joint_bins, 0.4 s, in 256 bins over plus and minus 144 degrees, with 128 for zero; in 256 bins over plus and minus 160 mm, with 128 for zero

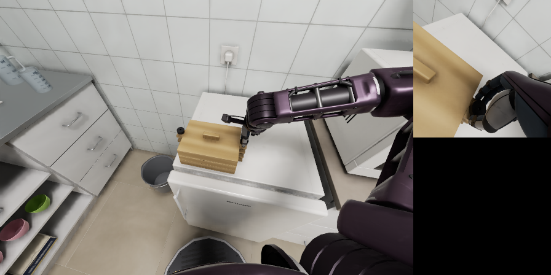R joints 120 54 -128 132 65 -75 107, 428 -198 112, -13 8 -99, 88 -45 -15, 25, tips 12 18 105, 20 56 106, 5 55 105, -8 34 48, -18 34 44. Torso joints 646. Base. Camera 128 -15 513, 63 -11 -77, -17 -99 0

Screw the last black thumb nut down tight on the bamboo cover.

125 137 133 124 136 145 74 112 128 125 128 128 132 128 128 133 128 127 128 131 128 127 130 129 128 128 128
